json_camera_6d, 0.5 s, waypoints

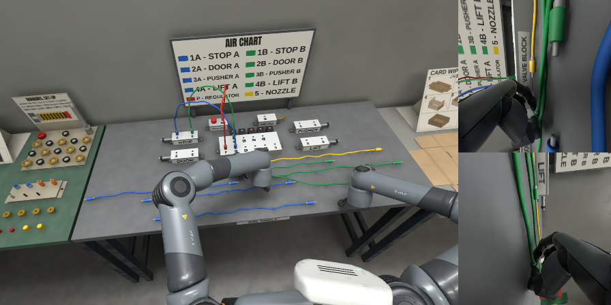R 569 112 986, 77 27 57, -5 -87 49, 1, tips 17 34 107, 25 58 108, 6 44 73, -13 40 65. L -3 70 1040, -73 32 60, -14 79 -59, 1, tips 16 -33 108, 25 -56 109, 6 -44 73, -13 -40 65. Base. Camera 854, -3 -64 -77
{"right": {"position": [0.569, 0.112, 0.986], "rotation": [-0.634, 0.406, 0.658, -0.053, -0.872, 0.487], "gripper": 0.001, "thumb": [0.017, 0.034, 0.107], "index": [0.025, 0.058, 0.108], "middle": [0.006, 0.044, 0.073], "ring": [-0.013, 0.040, 0.065]}, "left": {"position": [-0.003, 0.070, 1.040], "rotation": [0.667, 0.518, 0.535, -0.143, 0.794, -0.591], "gripper": 0.001, "thumb": [0.016, -0.033, 0.108], "index": [0.025, -0.056, 0.109], "middle": [0.006, -0.044, 0.073], "ring": [-0.013, -0.040, 0.065]}, "base": [0.000, 0.000, 0.000]}

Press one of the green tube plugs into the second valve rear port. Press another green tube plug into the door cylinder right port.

{"right": {"position": [0.569, 0.112, 0.982], "rotation": [-0.619, 0.331, 0.712, 0.099, -0.867, 0.489], "gripper": 0.000, "thumb": [0.021, 0.054, 0.095], "index": [0.023, 0.037, 0.094], "middle": [0.006, 0.044, 0.067], "ring": [-0.013, 0.040, 0.059]}, "left": {"position": [-0.003, 0.069, 1.037], "rotation": [0.675, 0.474, 0.566, -0.053, 0.796, -0.603], "gripper": 0.000, "thumb": [0.021, -0.055, 0.095], "index": [0.023, -0.036, 0.094], "middle": [0.006, -0.044, 0.067], "ring": [-0.013, -0.040, 0.060]}, "base": [0.000, 0.000, 0.000]}
